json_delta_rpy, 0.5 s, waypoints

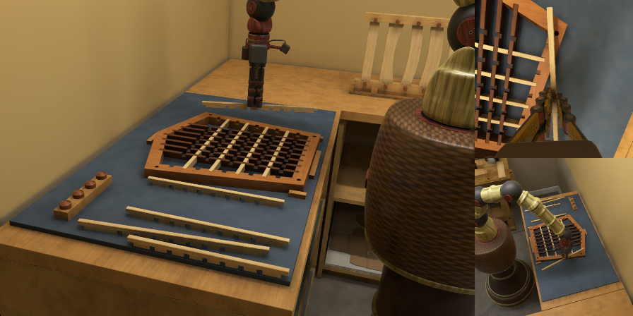R 577 -247 97, 0 0 -100, 32 -95 0, 9. Base. Camera 181 1062 537, 29 -86 -42, -94 -34 4

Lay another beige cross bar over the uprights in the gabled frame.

{"arm": {"position": {"x": 10.8, "y": 121.3, "z": 0.8}, "rotation": {"roll": 0.4, "pitch": 0.0, "yaw": 37.7}, "grip": 0.00}, "base": {"forward": 0.0, "left": 0.1, "turn_left": 0.0}}
